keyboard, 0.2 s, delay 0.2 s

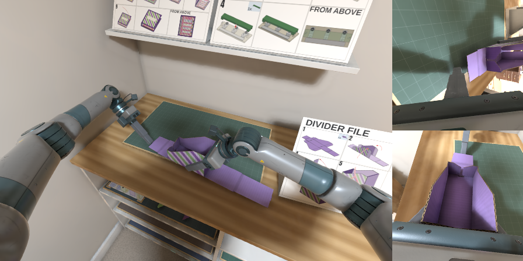R -2 586 454, -58 74 34, 51 0 86, 88. L -212 614 579, 61 71 -36, 61 -71 -36, 0. Base. Head 10 43. Camera 649, 0 69 73, 100 0 0

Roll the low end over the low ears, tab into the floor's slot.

R> x4 L> d17 f1 s10
